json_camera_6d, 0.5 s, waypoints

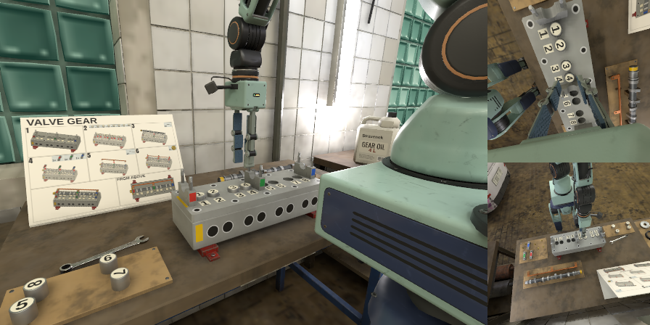R -1 -15 626, -3 96 27, -53 -24 81, 40. Base. Camera 1159, 2 -96 -27
{"arm": {"position": [-0.001, -0.015, 0.626], "rotation": [-0.845, 0.123, -0.520, -0.534, -0.240, 0.811], "gripper": 0.040}, "base": [0.000, 0.000, 0.000]}

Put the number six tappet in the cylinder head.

{"arm": {"position": [-0.147, 0.001, 0.509], "rotation": [-0.845, 0.126, -0.520, -0.535, -0.234, 0.812], "gripper": 0.039}, "base": [0.000, 0.000, 0.000]}
